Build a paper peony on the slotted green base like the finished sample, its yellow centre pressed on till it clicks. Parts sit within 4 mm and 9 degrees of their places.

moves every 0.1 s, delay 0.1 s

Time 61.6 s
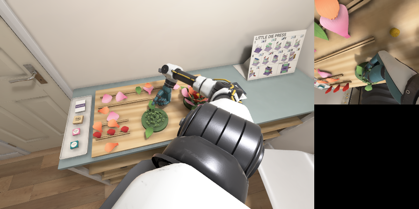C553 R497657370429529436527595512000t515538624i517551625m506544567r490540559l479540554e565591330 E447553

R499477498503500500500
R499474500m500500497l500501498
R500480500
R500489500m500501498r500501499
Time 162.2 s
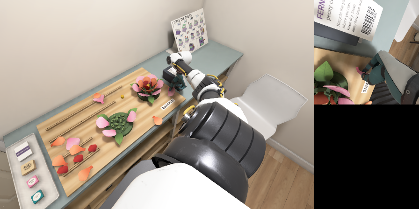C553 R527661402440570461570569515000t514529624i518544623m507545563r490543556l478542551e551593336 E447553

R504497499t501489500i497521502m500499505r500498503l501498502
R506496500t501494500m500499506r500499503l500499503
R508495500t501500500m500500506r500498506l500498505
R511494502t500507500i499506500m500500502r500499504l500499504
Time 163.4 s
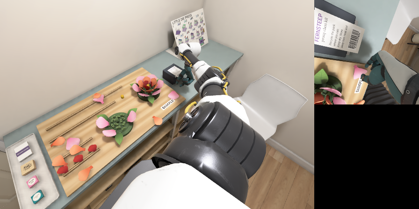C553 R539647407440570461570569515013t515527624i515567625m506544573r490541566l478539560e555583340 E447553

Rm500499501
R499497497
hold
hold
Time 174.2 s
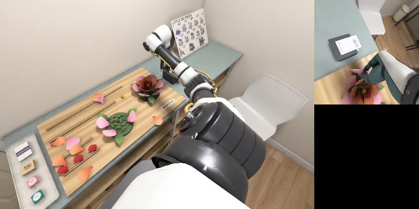C553 R513628416461589522588543481000t518530624i519543623m506545563r490543556l478542551e543593339 E447553

Ri500495498
Ri500496498r500500501l500500501
R501498498t501508498i500498499m500500501
hold
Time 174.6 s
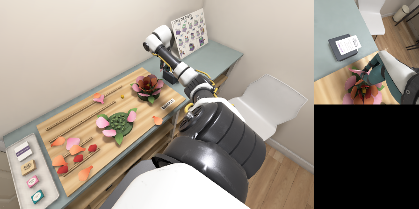C553 R513628416461589522588543481000t518528624i519541622m506545563r490543556l478542551e544593338 E447553

hold
hold
B500502499
B500510497
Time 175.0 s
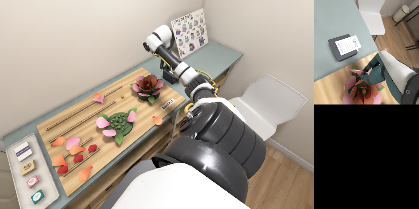C553 R513628416461589522588543481000t518528624i518541622m506545564r490543557l478542551e544593338 E447553

B499521494
B499531491
B499540489
B498549486
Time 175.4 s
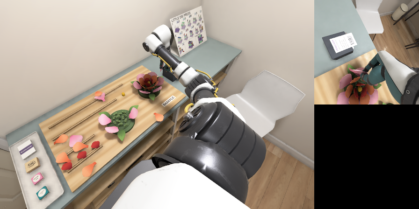C553 R512628415461589522588543481000t518528624i518541622m506545564r490543557l478542551e543593337 E447553

B498556484
B499561483
R500499499 B499563482
B498565481
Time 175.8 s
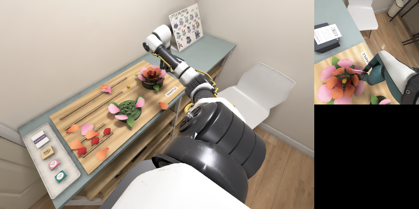C553 R513628416461589522588543482000t518529624i518542622m506545564r490543557l478542551e544593338 E447553

B498566481
B498564482
B499559483
B499554484
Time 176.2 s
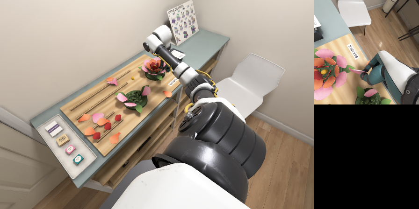C553 R513628416461589522588543482000t518529624i518542622m506545564r490543557l478542551e544593340 E447553

B499547486
B499539489
B499529492
B499519494
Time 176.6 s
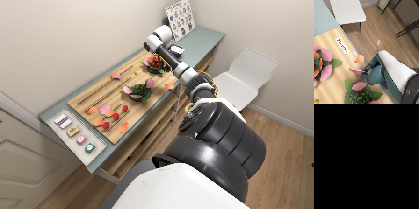C553 R514628417461589522588543482000t518529624i518542622m506545564r490543557l478542551e545593340 E447553

B499509497
hold
hold
hold
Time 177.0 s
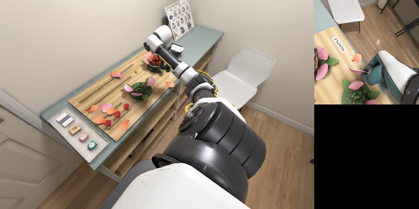C553 R514628416461589522588543481000t518529624i518542622m506545564r490543557l478542551e544593339 E447553

hold
hold
hold
hold
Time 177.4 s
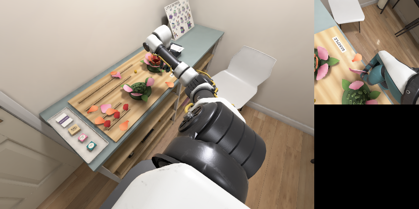C553 R513628416461589522588543482000t518529624i518542622m506545564r490543557l478542551e544593338 E447553

hold
hold
hold
R493501492496501507500
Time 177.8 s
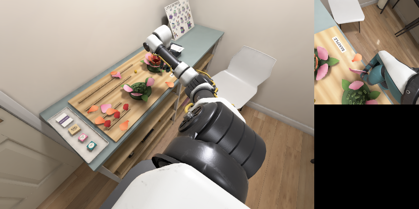C553 R513628416461589522588543481000t518529624i518542622m506545564r490543557l478542551e544593338 E447553

R486505484492502514500
R481508477488503519500t502510498
R478509473486503522500t503511497i501496498m500500499
R476508470484505524500t503513497i501494497r500500499
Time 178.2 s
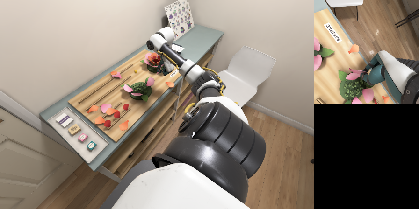C553 R505631408441580512575559471000t518529624i518542622m506545564r490543557l478542551e553588338 E447553

R475508467483506524500t503514496i502492496
R475510464483507524500t503516496i501490495l500500499
R475514464483507523500t503518494i500488493
R480522470486506518500t503517495i502489494
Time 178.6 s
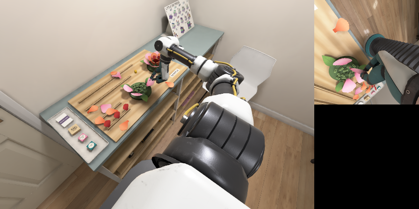C553 R494636394419559502550571450000t519530624i518542622m506545563r490543556l478542551e563580337 E447553

R486530479490505513500
R493530488t503513496i502490495
R498523496t502507498i501494498
R500512499t501505498i501496498
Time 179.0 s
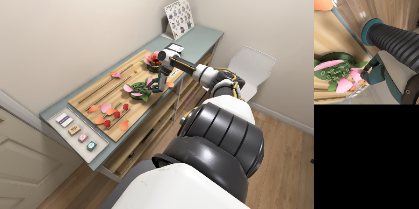C553 R490647389413549501539571441000t519531624i518543623m506545563r490543556l478542551e562587334 E447553

Rl501500501
Ri500495498
R500498499m500500501r500500501
hold
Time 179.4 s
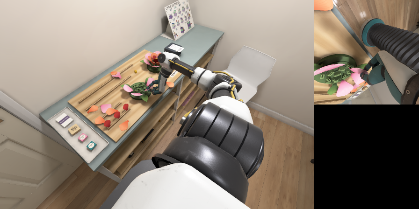C553 R490648389413549501540571442000t519530624i519543623m506545563r490543556l478542551e562588334 E447553

R500499499501499500500
R500500500501497500500t500508499i500496498
R500500500502495500500
R499500500502495499500
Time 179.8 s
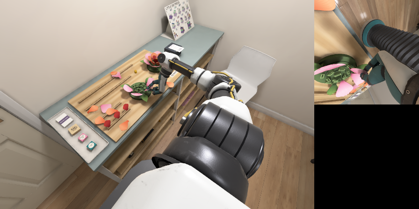C553 R491648389413549498542572444000t518529625i518542622m506545564r490543557l478542552e560589334 E447553

R499501499502496499500
hold
R500501499
R500501499i500498499
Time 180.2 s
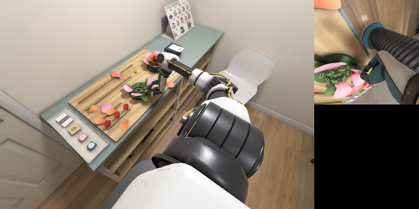C553 R491649389414550496544572447000t518529625i518542622m506545564r490543557l478542552e559591334 E447553

R500502499
R499502499
R499503499
R499503499
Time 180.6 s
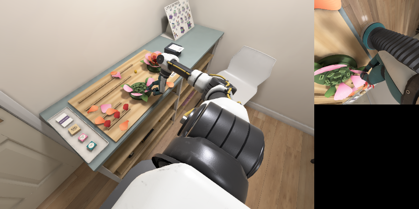C553 R491651389413550496544572447000t518529625i518542622m506545564r490543557l478542552e558592333 E447553

R499503499
R499503499500500500500
R499502499
hold
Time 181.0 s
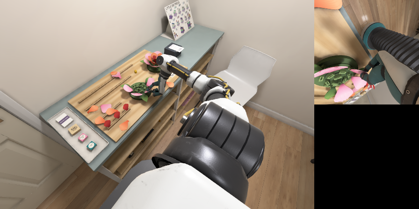C553 R490653390413550496544572447000t518529625i518542622m506545564r490543557l478542552e557594333 E447553

hold
R500499499
hold
Rt501507498i500499499
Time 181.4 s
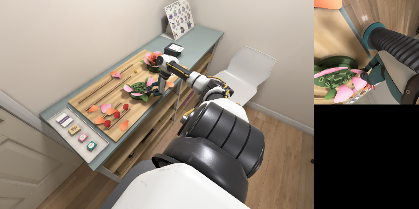C553 R490653390413550496544572447000t518529625i518542622m506545564r490543557l478542552e557594333 E447553

R499497499t500502500i500499500
R498496500t500499500i500501501
Rt500497500i499503501
Rt500495500i499505502
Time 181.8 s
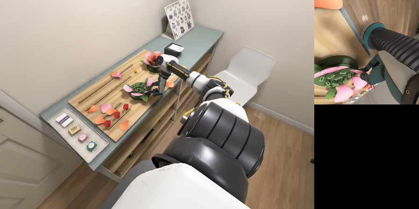C553 R490652390413550496544572447003t518527625i518544623m506545564r490543557l478542552e556594333 E447553

Rt499490499i497522502m500499505r500500503l500498503
Rt498495499i497522502m500500506r500500504l500499503
Rt498502499i498515500m500500506r500500504l500498505
R500498499t498507500m500501503r500497504l500500503
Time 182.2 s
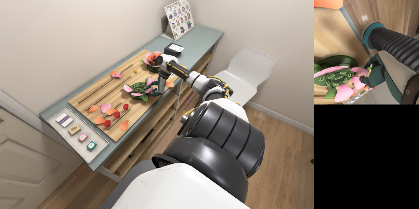C553 R490652390413550496544572447019t516521624i515565625m506544570r490543561l478540555e556594333 E447553

R507496499i500502500m500500502r500497504l500500503
R516492498t499499500i500506500m500500502r500498503
R519481498t500485500i500517500r500500502
R515469498t500484500i500517500r500501502l501499502
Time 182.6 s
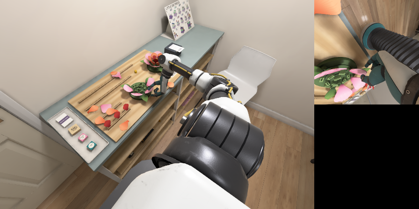C553 R495649390413550496544572447023t515521624i515573625m506545572r490540565l478540558e562588334 E447553

R504473492498500502500m500499501
R493486484495500504500m500499502
R490497485
hold
